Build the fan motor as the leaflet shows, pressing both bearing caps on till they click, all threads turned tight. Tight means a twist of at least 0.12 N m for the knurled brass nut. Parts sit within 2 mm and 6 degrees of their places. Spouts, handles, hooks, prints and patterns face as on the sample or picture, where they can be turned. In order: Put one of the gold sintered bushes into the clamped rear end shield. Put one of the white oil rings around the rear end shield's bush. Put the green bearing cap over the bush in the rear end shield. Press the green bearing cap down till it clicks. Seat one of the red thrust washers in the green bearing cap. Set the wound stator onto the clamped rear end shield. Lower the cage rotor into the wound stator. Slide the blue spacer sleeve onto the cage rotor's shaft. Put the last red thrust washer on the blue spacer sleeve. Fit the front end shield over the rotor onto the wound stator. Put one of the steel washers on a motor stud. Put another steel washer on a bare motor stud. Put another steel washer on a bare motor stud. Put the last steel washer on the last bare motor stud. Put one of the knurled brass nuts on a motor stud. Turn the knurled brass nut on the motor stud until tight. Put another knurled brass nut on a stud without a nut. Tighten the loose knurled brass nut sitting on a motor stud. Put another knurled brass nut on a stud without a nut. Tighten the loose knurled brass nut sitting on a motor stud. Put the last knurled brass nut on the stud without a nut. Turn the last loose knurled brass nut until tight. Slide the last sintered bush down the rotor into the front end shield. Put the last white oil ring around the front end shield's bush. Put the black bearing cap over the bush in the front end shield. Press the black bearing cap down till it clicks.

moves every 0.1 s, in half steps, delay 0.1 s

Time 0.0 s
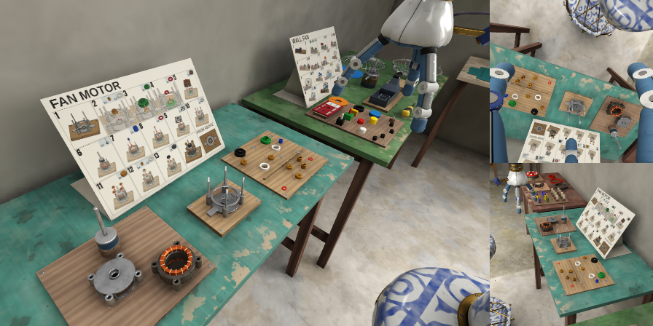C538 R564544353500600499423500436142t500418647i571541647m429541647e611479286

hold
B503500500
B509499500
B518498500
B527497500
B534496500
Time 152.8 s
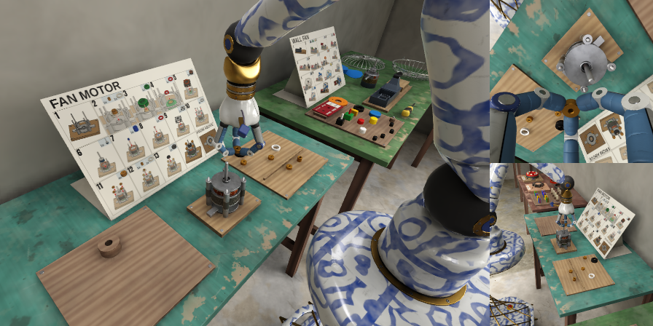C538 R501595377501600500409501541015t500484632i513507632m487507632e546490324

R445532471499498502500
R464544482
R478548489
R491540496
R498528499
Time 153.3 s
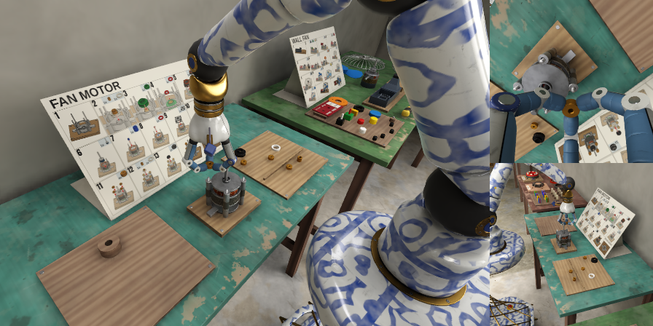C538 R488604370501600499408501539015t500484632i513507632m487507632e536497322

R502514501
hold
hold
hold
R500506500
R498512499
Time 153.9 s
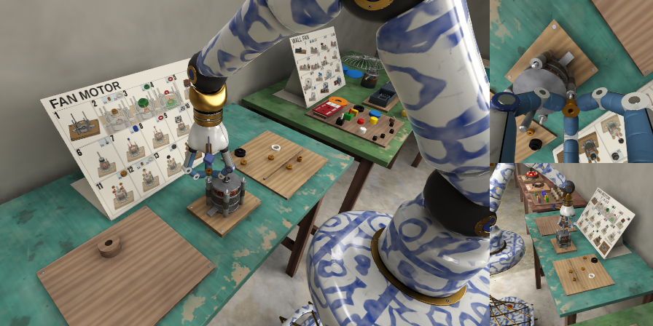C538 R487608370500600499408501539015t500484632i513507632m487507632e534499323

R498512499i495496496
R500510500
R502510501
R502510501500502500500
R500506500500518500500
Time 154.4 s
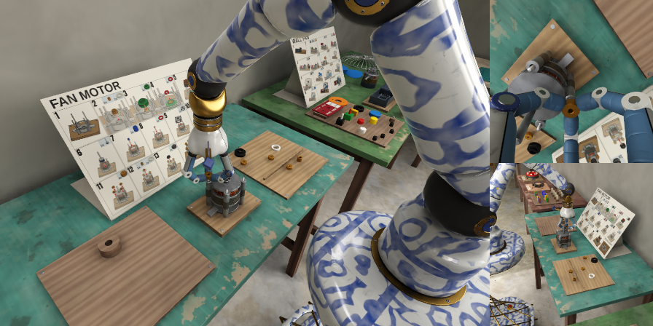C538 R487611370500600499408501539014t500484632i513507632m487507632e533500323

R500502500500540500500
R500500500500568500500e486510478
R500500500500584500500
R501500498500558500500
hold
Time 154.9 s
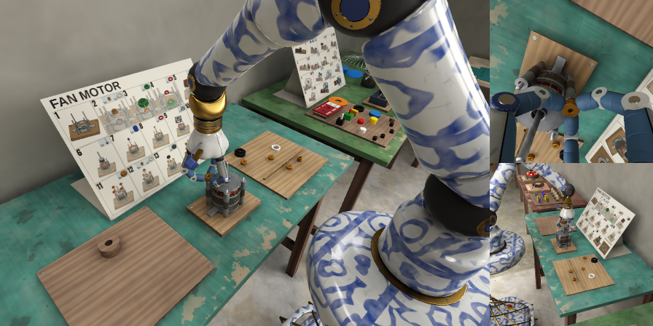C538 R487612370500600500440501580015t500484632i514507632m487507632e530502319

R500498500500502500500
hold
Rt500503498i496498497m504497497
Rt500501499i498499499m501499499
Rt500499500i501500500m499500500
Rt500499500i501501500m499501500
Rt500498500i502501500m499501500
Rt500497500i502501500m498501500
Rt500496500i503502500m497502500
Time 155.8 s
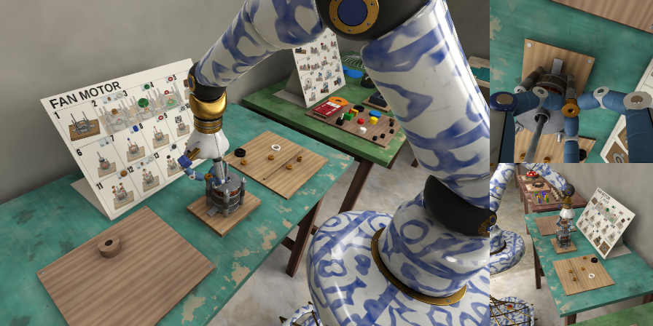C538 R487612370500600500442501582020t500481632i516508632m485509632e530502319

Rt500498500
Rt500499500i502502500m497502500
Rt500499500
hold
R501494498
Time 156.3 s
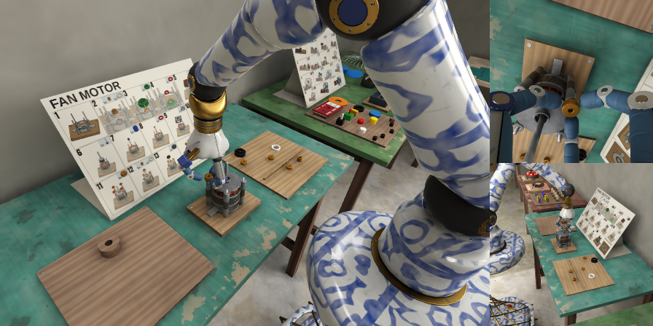C538 R487612370500600500442501582027t500478632i518510632m482511632e530502319

R502488497
R506492485
R508498471
R499500463t500500501
R488500462
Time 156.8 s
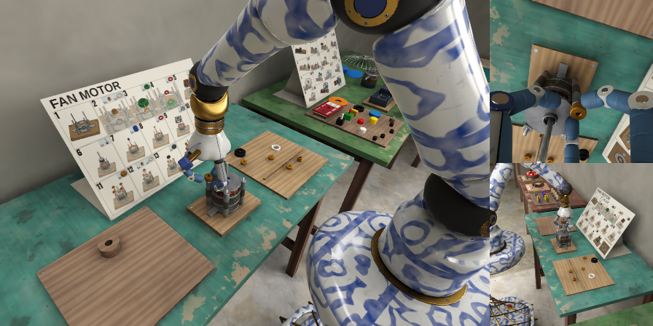C538 R489610366500600500442500582030t500478632i518510632m479513634e532500317

R473500469500500500500m504498498
R466500486m507499498
R470502508m507500499
R480502525m504502500
R496502537m502504501
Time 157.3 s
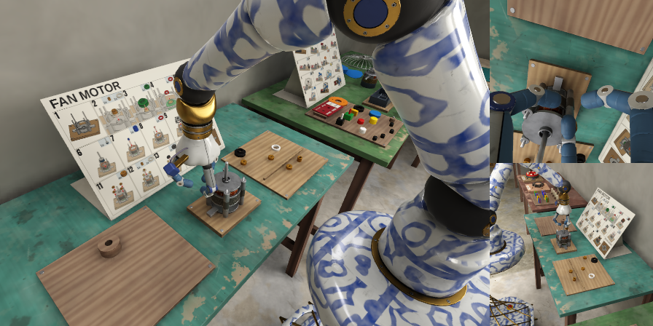C538 R482610363501600500443500582025t500478633i518510632m483506630e530502315

R512502538m500506502e493508517
R526502533m497506504
R534502521m493505505
R529502496m492504505
R517500473m494500502
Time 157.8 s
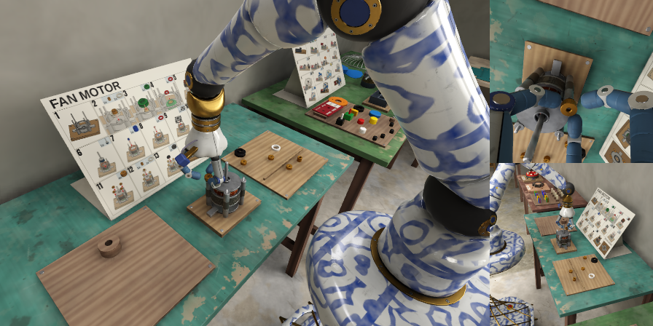C538 R488610369500600500442500582027t500478633i518510632m483514633e531501318

R499500463m498498500
R488500462m501496498
R475500470m505494497
R465502483m509496496
R468502507m509498496
